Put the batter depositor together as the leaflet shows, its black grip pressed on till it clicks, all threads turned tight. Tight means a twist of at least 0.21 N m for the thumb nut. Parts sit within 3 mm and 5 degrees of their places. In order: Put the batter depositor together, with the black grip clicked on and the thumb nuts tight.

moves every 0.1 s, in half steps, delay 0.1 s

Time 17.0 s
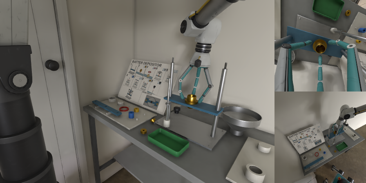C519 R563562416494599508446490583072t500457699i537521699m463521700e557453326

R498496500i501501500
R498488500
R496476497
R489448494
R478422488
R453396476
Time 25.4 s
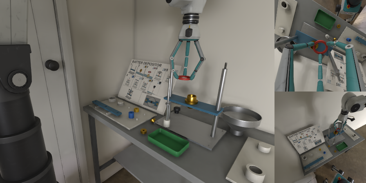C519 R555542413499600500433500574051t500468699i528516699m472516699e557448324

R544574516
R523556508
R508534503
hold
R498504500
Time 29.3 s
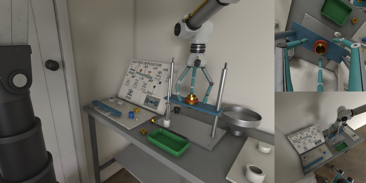C519 R563564416501600500432501573112t500438699i554531699m446531699e558453332

Rt500483500i515509500m485509500
Rt500483500i515509500m485509500
Rt500484500i514508500m486508500
hold
hold
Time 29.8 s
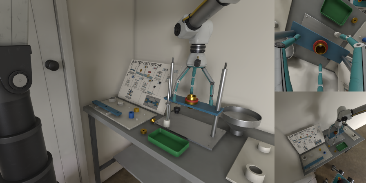C519 R563564416501600500432501573166t500411699i577545699m423545700e558453332

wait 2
R498496500
R498488500
R496474499
R493446495500502500500
R486420485500506500500
R464402459500518500500
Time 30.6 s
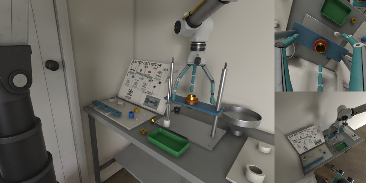C519 R563559416501600500432500574167t500410699i578545699m422545700e558452329

R453394433500532500500
R489396421500544500500
R545400425500548500500
R601412442500550502500
R635426460500550502500
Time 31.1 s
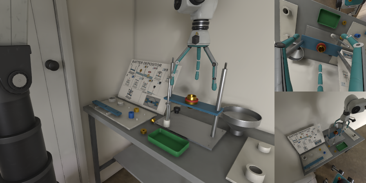C519 R562539403501600501452500588167t500410699i578545699m422545700e556449312

R652442475500550502500
R659458482500550502500e508488526
R660490491500550500500
R653524498498550500500
R629570508498550498500
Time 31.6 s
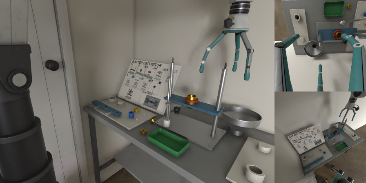C519 R594530399499600501486499599167t500410699i578545699m422545700e557447316

R600608519498550498500e511514599
R573638525501550496500e508524607
R552648527501550496500
R536636524501540496500
R525618519501528496500
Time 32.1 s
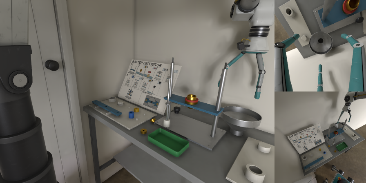C519 R612554404498600500521500598167t500410699i578545699m422545700e558452336

R514592513
R505566505
R498538502
hold
R496504499
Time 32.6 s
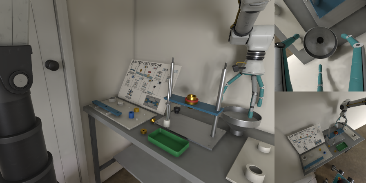C519 R615571406499600500529500596167t500410699i578545699m422545700e556458344

hold
hold
hold
R495516495
R493536495
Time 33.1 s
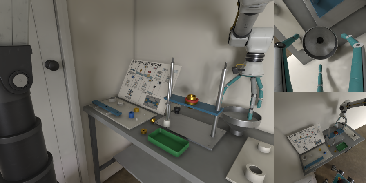C519 R616572406500600501529500596167t500410699i578545699m422545700e556459345

R493546495498500500500
R494542497
R494528499
hold
R496502497
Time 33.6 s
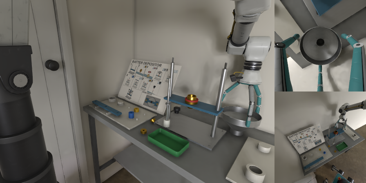C519 R615580406500600500529501596167t500410699i578545699m422545700e555463348

R496496497
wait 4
R494494499
R494492499
hold
hold
hold
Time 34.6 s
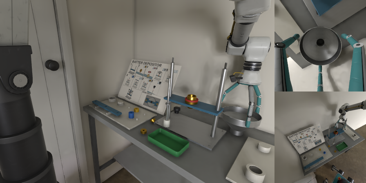C519 R615579406500600500529500596167t500410699i578545699m422545700e555463348

Rt500504500i497498500m502498500
Rt500510500i492496500m507496500
Rt500513500i489494500m510494500
Rt500506500i491494500m510495500
Rt500505500i496497500m499500500
Rt500509502i491495502m509495502
Rt500517502i480490503m520488503
Rt500524502i471483503m531482503
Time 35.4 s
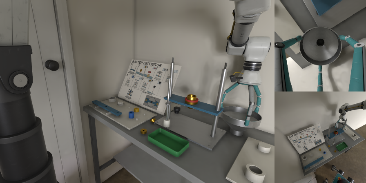C519 R615579405500600500529500596145t500424699i568540699m430540700e555463348

hold
Rt500522502
Rt500521502m528484503
Rt500520502i473484503m527484503
hold
R494492499
R494488499
R494474497t500521502i471484503m529483503e502492502
R497456495500502498500e505480495
R499430492500504498500
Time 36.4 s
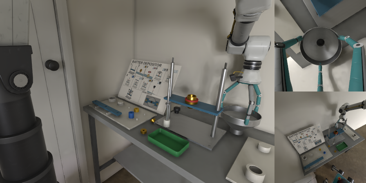C519 R615577406500600500529500596144t500424699i568540700m430540700e556461347

R499408492500508500500
R487390502500512500500
R471380517500514500500
R447382540500516500500
R429388559500518500500i471483502m530484503e502462490
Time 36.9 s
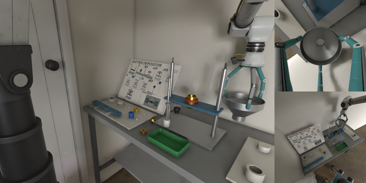C519 R612557408500600500537500593144t500424699i568540700m430540700e558452338

R415400573500518500500e501464508
R408406578500518500500
R400412576500518500500
R393414569500518500500
R382422551500518500500i471484502
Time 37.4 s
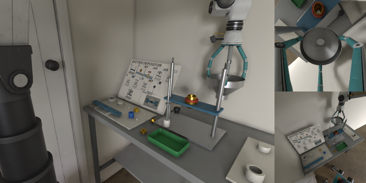C519 R594539423501600500548500588144t500424699i568540700m431541700e558446339

R374432527500518500500
R368452488500518502500e501490458
R372472454502518502500e501498433
R389494438500514502500e499504423
R411510440e499510437
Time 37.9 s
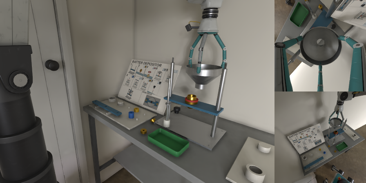C519 R570530421501600500559499581144t500424699i568540700m431541700e558444330

R440522459500504502500e498512461
R466528476e499512482
R484522489e499506492
hold
Ri471485502
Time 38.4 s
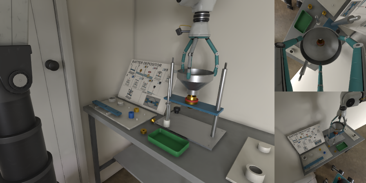C519 R562536416500600500560500580144t500424699i568540700m431541700e558446325

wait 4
R496496499
hold
hold
R498498500
R496502499m531485503
R496506499
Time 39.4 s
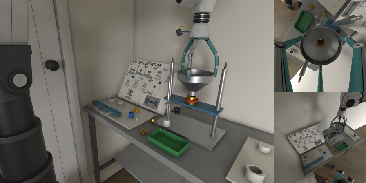C519 R562536416500600500560500580144t500425699i568541700m430541700e558446325

R496510499
R496510497
R496510497
R496508497
R496508499
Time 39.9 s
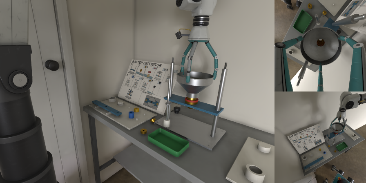C519 R562539416500600500560500580144t500425699i568541700m431542700e558446325

R498510500
R498510500
R496508499
Ri470486502
hold
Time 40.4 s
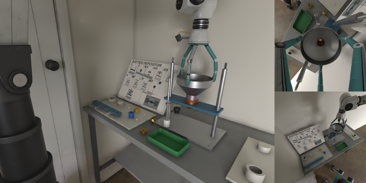C519 R562541416500600500560500580144t500425699i568541700m431541700e558447326

hold
R498500498t500515501i478489502m523488502
Rt500505500i493496501m508496501
Rt500499500i501500500m499500500
Rt500498500i501500500m499501500
Rt500498501i501501501m499501501
Rt500498500i501501500m498501500
Rt500494500i504502500m496502500
Rt500490500i507503500m493503500
Ri506502500m496501500
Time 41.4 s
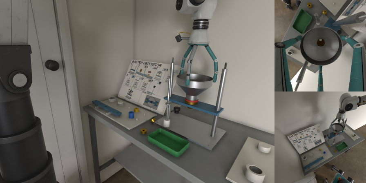C519 R562542415500600500560500580156t500418699i573544700m426544700e558447326

Ri502500500m499499500
R496496499
R496488499i499499500
R496476499
R496458499
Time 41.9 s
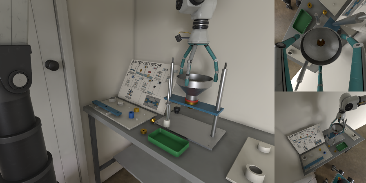C519 R562540416500600500560500580164t500412699i576544700m423544700e558447326

R496448499
R496456499
hold
hold
R498494500
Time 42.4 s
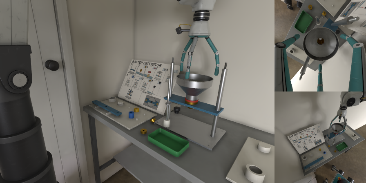C519 R562534416500600500560500580164t500412699i576544700m423544700e557446325

hold
hold
R488482500500506500500t500506500i496497500m505498500
R478470500502514498500t500511500i491494500m509495500
R456462499505538497500t500512500i490494500m510494500
R436462495507562497500t500512500i491495500m510494500
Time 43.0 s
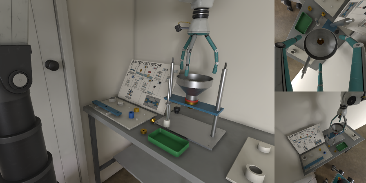C519 R560530416501600501566499575143t500422700i568539700m432539700e557445324

R420470491507582497500t500512500i490495500m510494500
R415480490509590497500t500512500i490494500m510494500
R411492489509592497500t500512500i490494500m510494500e496498485
R411502489511590498500t500512500i490494500m510494500
R416512492508570499500t500512500i490494500m510494500
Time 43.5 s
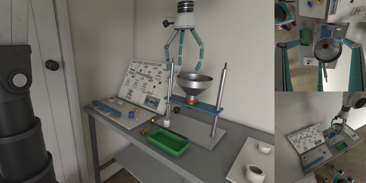C519 R544527414505600505597494525107t500442700i553530700m448530700e557445321

R426524495506544501500t500512500i490494500m510494500
R448532497502522500500t500512500i490494500m510494500
R472534499t500512500i490494500m510494500
R488524500t500512500i490494500m511494500
R494514499t500512500i489494500m511494500
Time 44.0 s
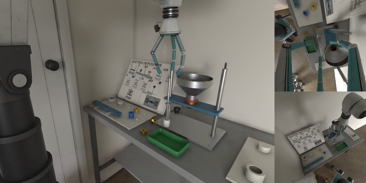C519 R534533414507600506600493505069t500462700i537521700m463521700e557446324

Rt500512500i489494500m511494500
Rt500512500i489494500m511494500
Rt500505500i489494500m511494500
Rt500505500i495497500m505497500
Rt500504500i495497500m505497500
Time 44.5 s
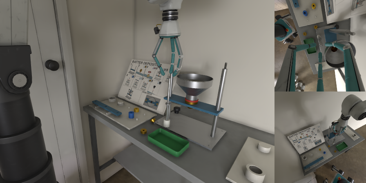C519 R534534414506600506600493505035t500476700i521512700m480512700e557447324

Rt500505499i496497499m504498499
R498506500t500501500i498499500m502499500
R498526502i499499500
R499552504
R501578506
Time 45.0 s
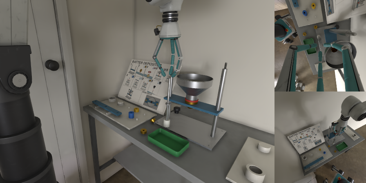C519 R534537414506600506600493505029t500479700i518510700m482511700e558447325

R503596507
R505606505e502520523
R503596505502500500500
R504574503
R500546502
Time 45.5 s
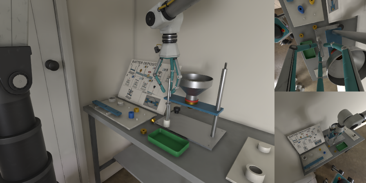C519 R536557416506600506600494505029t500479700i518510700m482511700e558451330

hold
hold
hold
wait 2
Rt500505500i495498500m505497500
hold
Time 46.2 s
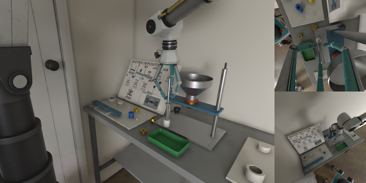C519 R536560416506600507600494505028t500479700i518510700m482511700e558452331

Rt500505500i495498500m505497500
Rt500505500i496497500m505497500
Rt500505500i496497500m505497500
Rt500505500i496497500m505497500
Rt500505500i495497500m505497500
